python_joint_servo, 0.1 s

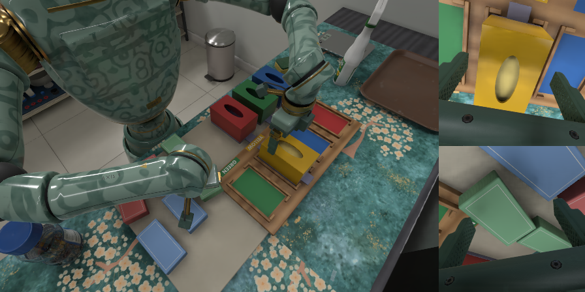R joints 89 29 -87 89 -115 103 62, 488 -100 86, -24 18 -95, -59 -81 0, 95. L joints 95 27 -86 81 120 -110 89, 575 148 129, 1 0 -100, -1 100 0, 99. Torso joints 265. Base. Camera 701 -209 609, -41 38 -83, 71 71 -2
right.servo_j([1.545, 0.514, -1.517, 1.549, -2.008, 1.794, 1.087])
right.gripper.move(0.095)
left.servo_j([1.657, 0.479, -1.501, 1.406, 2.092, -1.923, 1.552])
left.gripper.move(0.099)
torso.move(0.265)
base.move(0.000, 0.000, 0.000)

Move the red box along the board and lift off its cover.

left.servo_j([1.683, 0.579, -1.536, 1.661, 2.122, -1.915, 1.705])
